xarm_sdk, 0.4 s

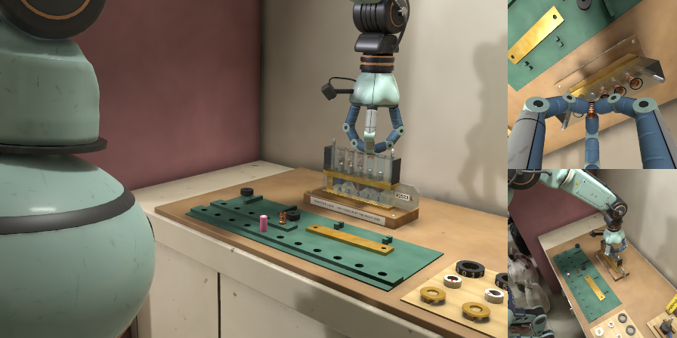R 557 -44 118, -2 0 -100, 88 48 -1, 9, tips 0 -13 132, 10 5 132, -11 6 132. Base. Camera -265 -565 341, 68 68 -26, 71 -70 1
arm.set_servo_cartesian([556.6, -44.5, 118.3, -179.3, -0.5, 118.4])
arm.set_gripper_position(51)
arm.move_thumb(0.0, -12.9, 131.8)
arm.move_index(9.6, 5.5, 132.4)
arm.move_middle(-11.4, 6.2, 131.8)
base.move(0.0, 0.0, 0.0)

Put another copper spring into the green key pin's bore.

arm.set_servo_cartesian([553.6, -44.3, 128.8, -179.3, -0.5, 115.8])
arm.set_gripper_position(202)
arm.move_thumb(0.0, -24.3, 132.7)
arm.move_index(21.5, 12.7, 133.1)
arm.move_middle(-22.2, 12.8, 131.8)
base.move(-0.1, 0.0, 0.0)
